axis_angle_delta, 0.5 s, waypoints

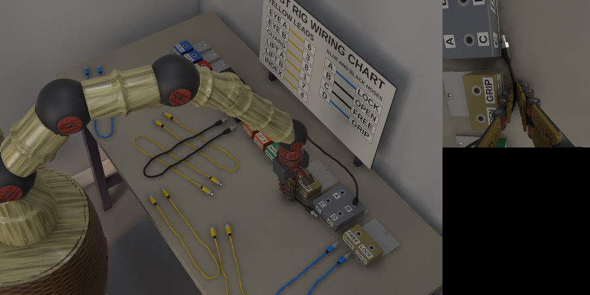R 739 118 19, 9 4 -100, -91 -40 -10, 11. Base. Camera 354 -866 1502, 11 62 -78, 99 -17 1

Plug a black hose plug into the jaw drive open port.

position: -0.2 -0.1 -0.4; rotation: -0.70 0.11 0.71 0.1; gripper: 0.0
base: 0.1 0.0 0.0
